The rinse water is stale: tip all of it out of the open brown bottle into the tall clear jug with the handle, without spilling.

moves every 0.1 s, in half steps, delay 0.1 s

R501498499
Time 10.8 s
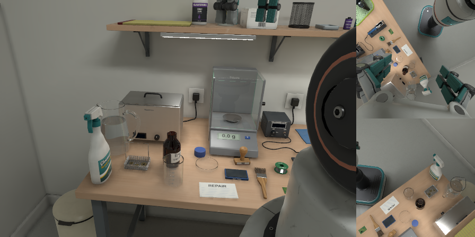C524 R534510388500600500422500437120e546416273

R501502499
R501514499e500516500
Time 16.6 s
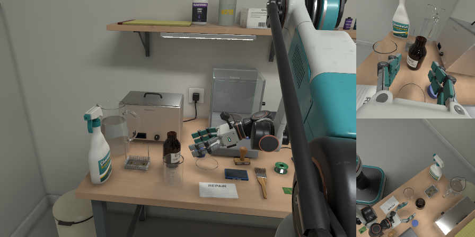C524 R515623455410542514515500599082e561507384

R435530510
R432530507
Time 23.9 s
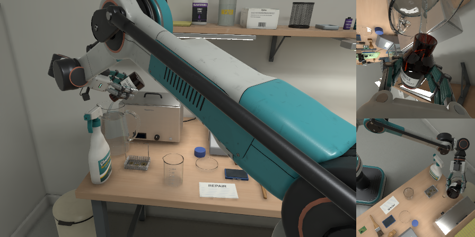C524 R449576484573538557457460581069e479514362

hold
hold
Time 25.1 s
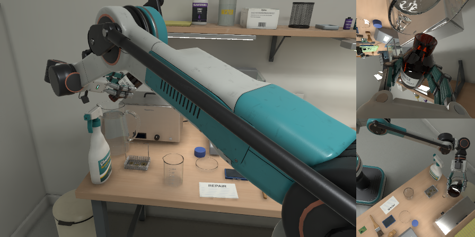C524 R449575484575533557455462581069e478516363

hold
hold
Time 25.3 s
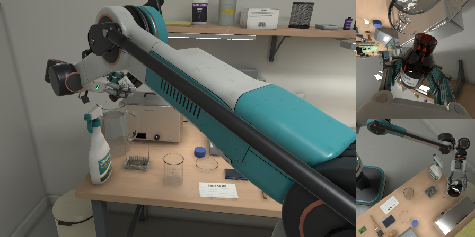C524 R449575484575533557455462581069e478516363

hold
hold
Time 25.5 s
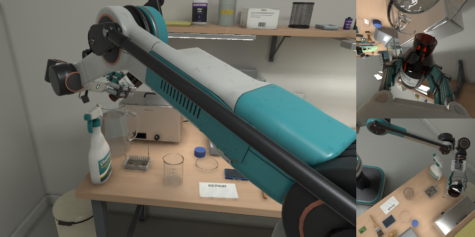C524 R449575484575533557455462581069e478516363

hold
hold
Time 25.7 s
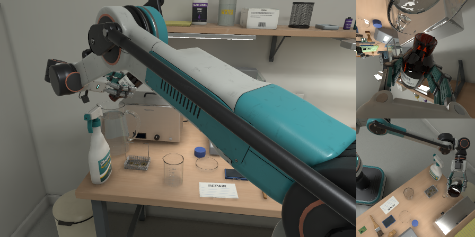C524 R449575484575533557455462581069e478516363

hold
hold
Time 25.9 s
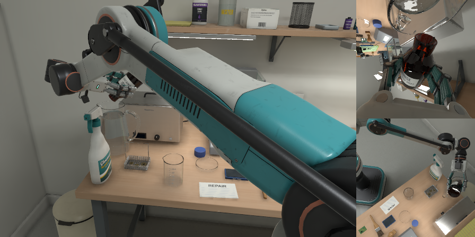C524 R449575484575533557455462581069e478516363

hold
hold
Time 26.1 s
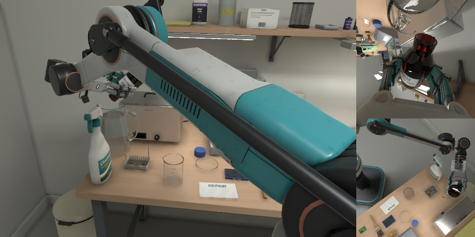C524 R449575484575533557455462581069e478516363

hold
hold
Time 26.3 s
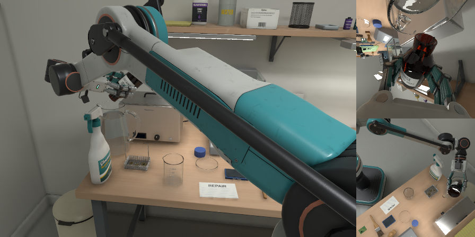C524 R449575484575533557455462581069e478516363

hold
hold
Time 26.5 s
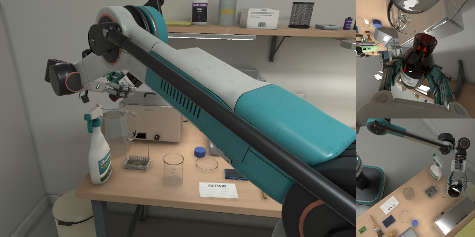C524 R449575484575533557455462581069e478516363

hold
hold
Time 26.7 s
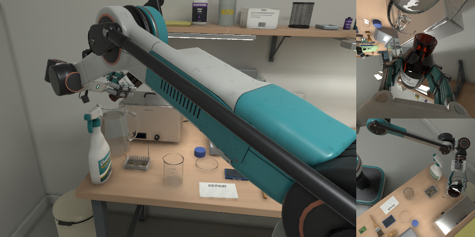C524 R449575484575533557455462581069e478516363

hold
hold
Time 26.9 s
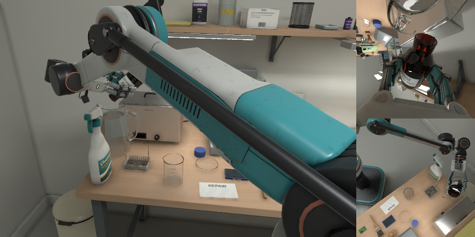C524 R449575484575533557455462581069e478516363

hold
R516500496498500513500
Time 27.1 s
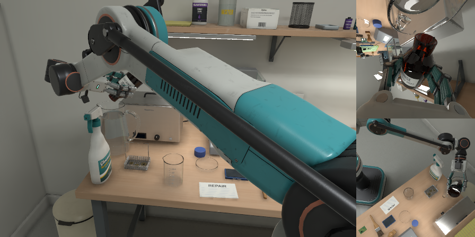C524 R449575484575533557455462581069e478516363

R527502493495500524500
R538498491492502535500
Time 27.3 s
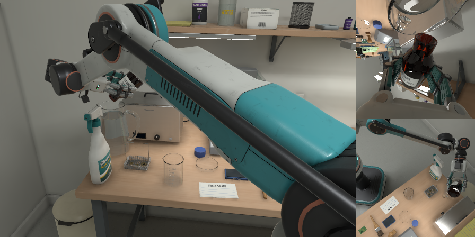C524 R451576484573538557458460581069e481509362

R541496488491502542500
R543498484489502549500
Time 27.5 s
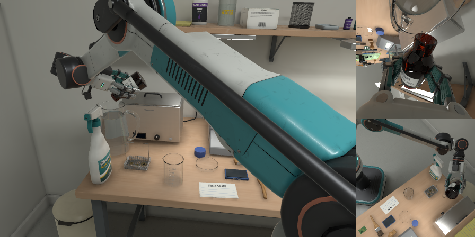C524 R455576483567550555464457583069e486499361

R544500482488502551500
R544504482486500549500
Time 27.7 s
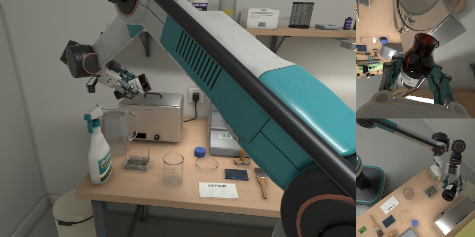C524 R459576481556564552473454585069e493488359

R544510480486500549500
R544516480486500549500
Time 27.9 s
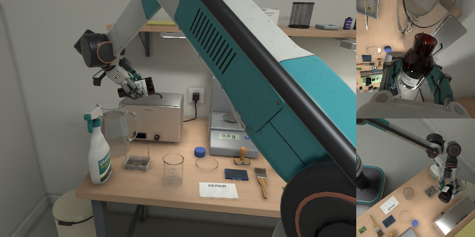C524 R464578479543576549482454587069e500480357

R546522478486500549500
R546530478486500549500
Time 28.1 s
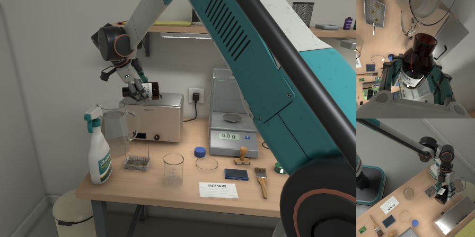C524 R469580477528585545490456589069e507474355

R546536478488498551500
R544544480486498552500
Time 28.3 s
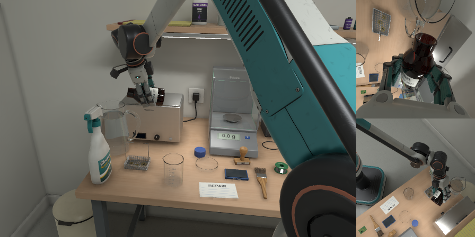C524 R473584475511591541498459591069e514470355

R543548478485498551500
R540554478486496549500
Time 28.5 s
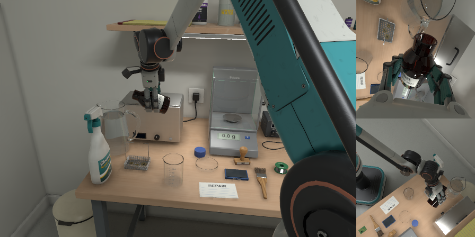C524 R479591472488593535507466594069e520470357

R537558478489496549500
R536560477489496549500
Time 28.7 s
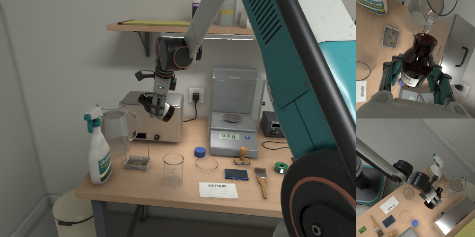C524 R482596470474591532511470595069e526471360

R533560477486494549500
R529558478486494549500
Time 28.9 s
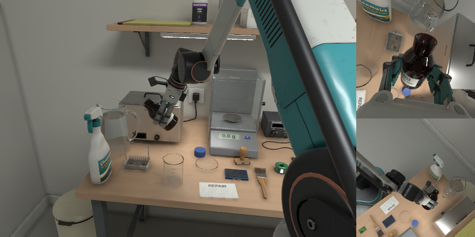C524 R486603468457586528514476596069e531476366

R526556481488494548500
R522552479491494545500
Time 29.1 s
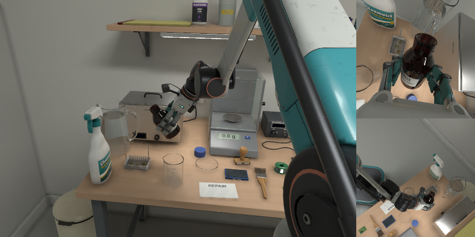C524 R489609466441577523517484597069e537483372

R517548481492494541500
R514544480494494537500
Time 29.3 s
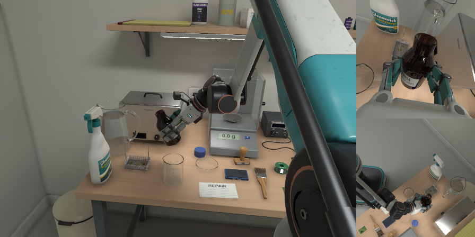C524 R491615464428567520517490598069e541492378

R513542482494494534500
R510542482495496530500
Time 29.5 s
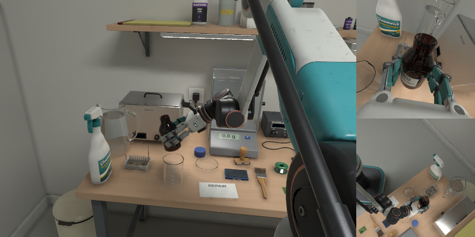C524 R493620462419557517517494598069e545500382

R510542482495496524500
R507540485497498517500
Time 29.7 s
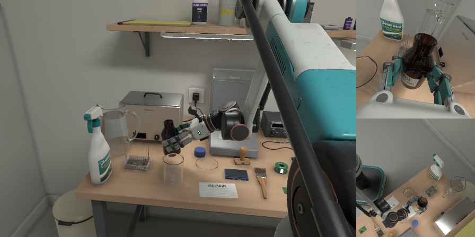C524 R494625461413548515516498599069e548508386

R504536487498498510500
R502530490
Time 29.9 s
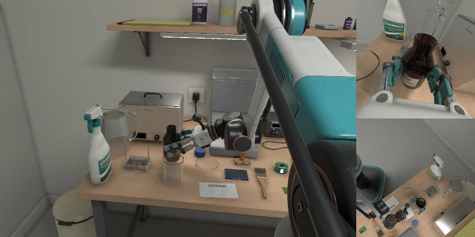C524 R494629459411543514516500599069e549514388

R500522494500500500513
R500510497
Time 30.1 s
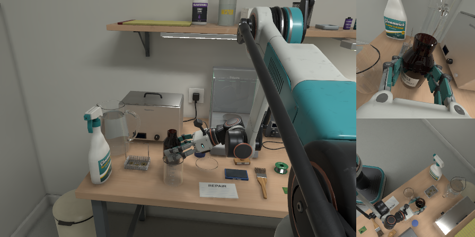C524 R495633459410542514515500599069e549517388

hold
hold
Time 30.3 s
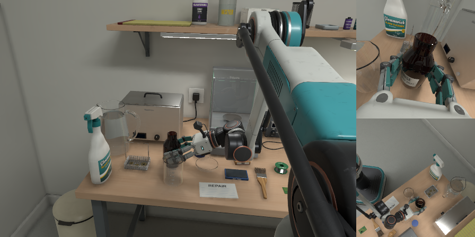C524 R495634459410542514515500599082e549517388

hold
hold
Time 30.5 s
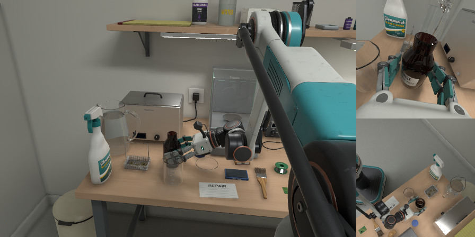C524 R495634459410542514515500599082e549517388

hold
hold
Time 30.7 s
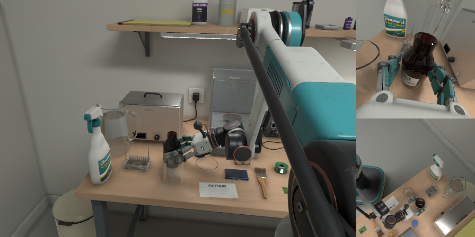C524 R495634459410542514515500599082e549517388

R497496497
hold
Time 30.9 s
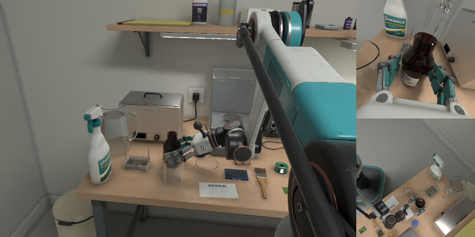C524 R495634459410542514515500599082e549517388

hold
R500496497
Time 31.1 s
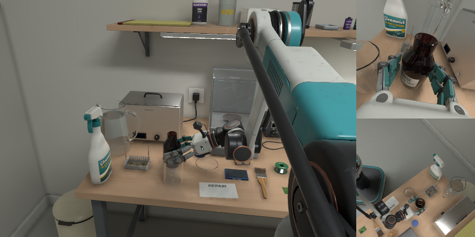C524 R494634459410542514515500599082e549517388

hold
R503496497
